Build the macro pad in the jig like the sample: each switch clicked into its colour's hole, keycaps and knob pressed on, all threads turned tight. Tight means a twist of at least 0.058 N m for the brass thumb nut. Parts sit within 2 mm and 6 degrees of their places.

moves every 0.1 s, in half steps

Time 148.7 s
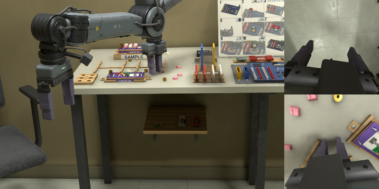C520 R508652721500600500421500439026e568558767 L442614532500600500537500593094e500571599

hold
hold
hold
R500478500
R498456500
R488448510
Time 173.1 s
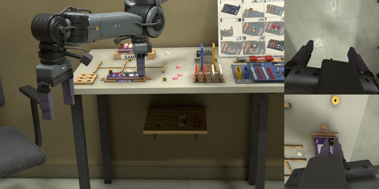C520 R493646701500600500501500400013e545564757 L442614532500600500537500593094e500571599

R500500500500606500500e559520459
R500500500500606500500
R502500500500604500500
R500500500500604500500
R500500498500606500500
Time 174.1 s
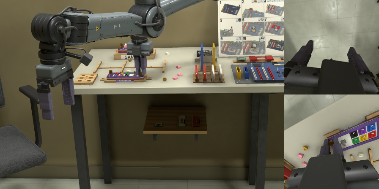C520 R493646701500600500411500545013e571568738 L442614532500600500537500593094e500571599

R500500498500604500500
R500500498500604500500
R500500498500606500500
R500500498500606500500
R500500498500606500500
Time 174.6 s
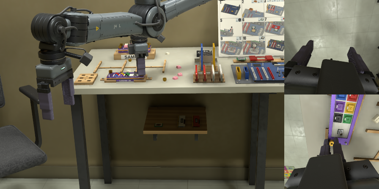C520 R493646701501600500492500600013e575568732 L442614532500600500537500593094e500571599

R500500498500604502500
R500498498500604502500
R500498498498606500500
R499500496500604500500
R499500496500604500500
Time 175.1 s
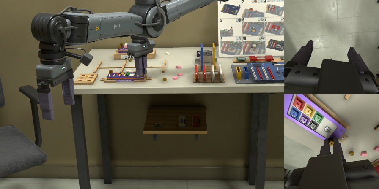C520 R494646701501600500581500559013e576568724 L442614532500600500537500593094e500571599

R498498498500604502500
R498498498502604500500
R498498498500604500500
R498500500500602500500
R498500498502592500500
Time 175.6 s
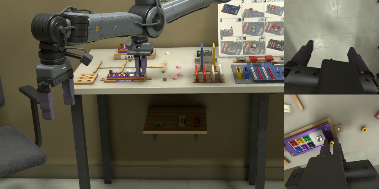C520 R494646701500600500593500463013e574568710 L442614532500600500537500593094e500571599

R500498500502574500500
R500498500500540500500
R500500500500512500500
hold
hold
R498498500500498500510
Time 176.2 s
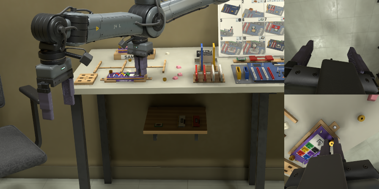C520 R494646701500600500580500440013e572567702 L442614532500600500537500593094e500571599

R498498500500492500508
R498498500500468500500
R498500500500440500500
R500500502500414500500
R502500500498396500500
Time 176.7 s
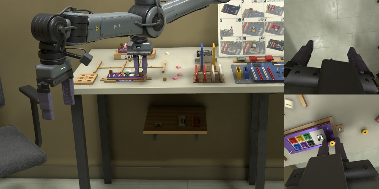C520 R493646701500600501598500480021e573568712 L442614532500600500537500593094e500571599

R500500500498390500500
R500500500500390500500
R500500500500390500500
R500500500498388500500
R500500500498388500500
